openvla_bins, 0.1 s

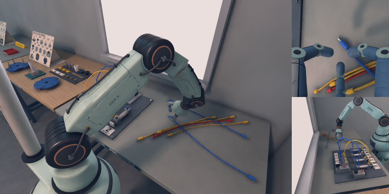R 158 106 928, -31 42 85, 53 82 -22, 31, tips 0 -23 133, 20 12 132, -20 12 133. Base. Camera 693, -1 -80 -60

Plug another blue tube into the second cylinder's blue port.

130 129 128 128 129 129 56 128 128 128 128 128 128 128 128 128 128 128 128
